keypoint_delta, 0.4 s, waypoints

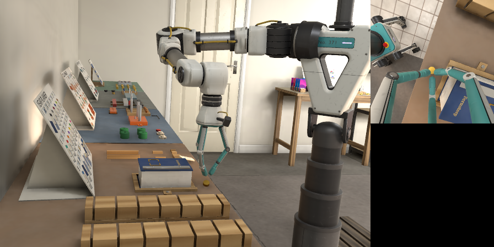R 87 373 1156, 0 100 0, -100 0 -2, 9, tips 0 -11 199, 10 5 200, -9 5 200. Base. Camera 1222, 1 19 98, 100 -6 0

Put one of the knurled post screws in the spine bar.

R500528499496499500505499500t500501500i499500499m500500499 B500500500
